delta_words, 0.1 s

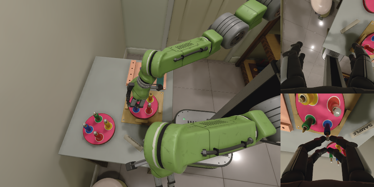R -39 593 311, -34 94 -4, 16 2 -99, 8, tips 18 -11 147, 18 14 147, -18 6 145, -18 -8 145. L 50 531 57, 0 100 0, -26 0 96, 126, tips 18 74 147, 18 -74 147, -18 -74 147, -18 74 147. Base. Camera 696, -1 86 51, 100 1 0

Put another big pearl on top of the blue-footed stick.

R right 1 down 15 away 2 tipaway 0 close 8t500506498i500490496m500497498r500504498 L left 1 down 1 tipaway 0 B500500500
